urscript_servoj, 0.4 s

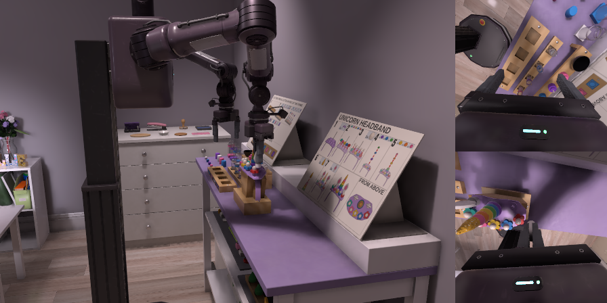R joints 105 37 -121 117 -65 1 -27, 400 -144 197, 0 0 -100, 24 -97 0, 5. L joints 106 68 -125 119 -69 -5 78, 383 305 183, 0 0 -100, 87 50 0, 110. Torso joints 848. Base. Camera 57 -1337 514, 19 95 -23, 98 -20 -1
servoj([1.8263, 0.6406, -2.1104, 2.0391, -1.1407, 0.0110, -0.4678]) # right
rq_move(243) # right
servoj([1.8436, 1.1936, -2.1856, 2.0687, -1.2002, -0.0815, 1.3539]) # left
rq_move(0) # left
set_torso([0.848])
set_base([0.000, 0.000, 0.0000])

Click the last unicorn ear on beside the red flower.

servoj([1.9001, 0.5487, -2.1138, 1.9981, -1.1274, 0.1069, -0.8961]) # right
rq_move(255) # right
set_base([0.000, 0.000, 0.0002])
